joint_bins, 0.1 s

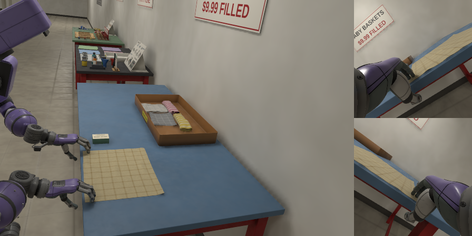R joints 40 53 -71 132 -45 -73 90, 405 -141 -5, 55 0 -84, 84 1 55, 53, tips 15 14 124, 21 82 125, 4 83 125, -13 80 121. L joints 14 55 -39 133 -45 -55 86, 405 195 -6, 55 0 -84, -84 1 -55, 54, tips 15 -14 125, 21 -82 125, 4 -84 125, -13 -79 122. Torso joints 398. Base. Camera 384 -1011 694, 34 86 -37, 94 -32 12

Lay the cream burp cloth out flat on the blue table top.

124 127 126 123 112 128 136 143 128 128 128 128 127 128 128 128 128 128 128 128 122 124 129 123 108 131 139 141 128 130 128 128 127 128 128 128 128 128 126 128 128 128 128 128
